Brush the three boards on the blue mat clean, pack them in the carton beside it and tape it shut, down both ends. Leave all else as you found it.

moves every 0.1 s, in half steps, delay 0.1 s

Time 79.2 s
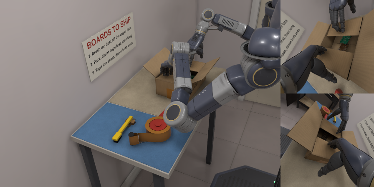C534 R558668566500600500430499429096t515488623i521606624m503606625r487607622l472604602e642646573 L525667524500600500527500404096t515512623i522391623m504394625r488393622l472395602e521646427

Rm501501500
hold
R502498499 Lm500499500
R504486500501498497500
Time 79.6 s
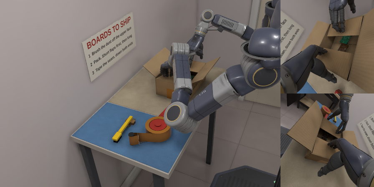C534 R558668566499600500430499429096t515488623i521606624m504607625r487607622l472604602e642647573 L525668524500600501527501404096t515512623i521398625m504394625r488393622l472395602e521647427

R509470501501496497500
R515444505500494500500m501498501 Lm500499500
R517424504500490500500
R507422485502488499500m500498501e482456532
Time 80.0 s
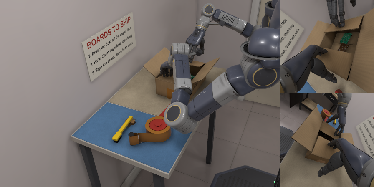C534 R560659568500600500432500426096t515488623i521606624m505607625r487607622l472604602e642644575 L524668524500600501527501404096t515512623i521398625m504394625r488393622l472395602e521647427

R492432462502486499500e470458528
R474460437500484500500m499500500e457474516
R459486419498486501500e447490507
R454500417500488500500
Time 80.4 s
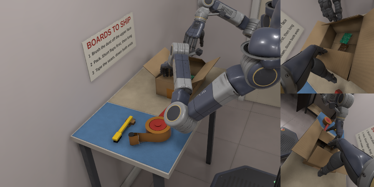C534 R557648558500600500441500419096t515488623i521606624m504606626r487607622l472604602e636636581 L525668524500600501527501404096t515512623i521398625m504393625r488393622l472395602e521647427

R457508424500488500500
R470526443500492500500 Lm499500500
R482544464 L499496496498500501500
R490552478 L494484496498502501500
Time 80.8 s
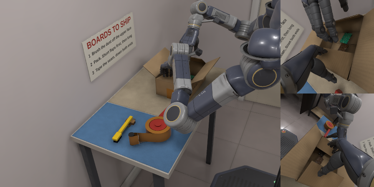C534 R548652544500600501447501415096t515488623i521606624m504607626r487607622l472604602e625637580 L524668524500600501527501404096t515512623i521398625m505392625r488393622l472395602e521647427

R492556484e507526485 L486470497500504500500m499501500
R493558488500498500500 L473446497499506498500m499502501e475460507
R496558489 L461426500499508498500e467444515
R498550494 L446426516496510495500
